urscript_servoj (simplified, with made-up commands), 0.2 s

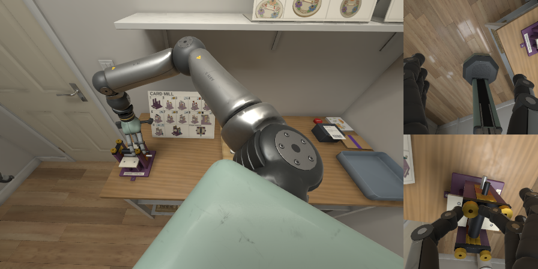R joints 105 31 -117 82 -73 17 0, 603 -226 180, -2 1 -100, -77 64 3, 18, tips 0 -19 144, 23 77 145, 0 17 146, -23 78 145. L joints 133 21 -130 83 -74 41 -126, 594 192 372, 0 0 -100, 0 -100 0, 126, tips 0 76 145, 23 -74 147, 0 -74 147, -23 -74 147. Torso joints 818. Base. Head -54 48. Camera 103 -63 703, 39 -54 -75, -81 -59 0
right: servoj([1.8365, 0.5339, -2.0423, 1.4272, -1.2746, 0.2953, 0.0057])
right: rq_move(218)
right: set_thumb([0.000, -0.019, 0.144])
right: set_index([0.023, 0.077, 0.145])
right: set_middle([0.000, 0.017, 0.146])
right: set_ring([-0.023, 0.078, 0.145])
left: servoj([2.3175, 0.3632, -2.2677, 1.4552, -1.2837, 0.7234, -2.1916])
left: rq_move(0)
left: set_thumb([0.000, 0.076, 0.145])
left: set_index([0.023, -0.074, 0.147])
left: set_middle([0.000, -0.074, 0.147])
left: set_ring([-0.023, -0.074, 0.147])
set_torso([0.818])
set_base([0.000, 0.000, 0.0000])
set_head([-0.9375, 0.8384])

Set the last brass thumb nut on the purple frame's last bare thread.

right: servoj([1.8215, 0.5530, -2.0164, 1.4323, -1.2798, 0.2798, 0.4758])
right: rq_move(248)
right: set_thumb([0.000, -0.004, 0.139])
right: set_index([0.023, 0.078, 0.145])
right: set_middle([0.000, -0.006, 0.136])
right: set_ring([-0.023, 0.079, 0.145])
left: servoj([2.3185, 0.3617, -2.2683, 1.4531, -1.2849, 0.7255, -2.1933])
set_torso([0.817])
set_base([0.000, 0.000, -0.0001])
